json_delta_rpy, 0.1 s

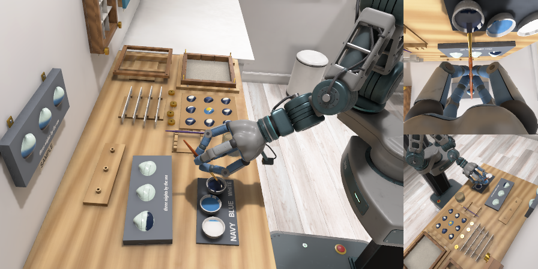R 558 57 117, 82 13 -56, 30 74 61, 13, tips 0 -15 157, 15 0 157, 0 17 156, -14 0 157. Base. Camera 563 620 670, 1 -77 -64, -99 -7 8

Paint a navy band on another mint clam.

{"arm": {"position": {"x": 15.7, "y": 6.9, "z": 4.6}, "rotation": {"roll": -0.2, "pitch": 0.0, "yaw": -0.5}, "grip": 0.00}}
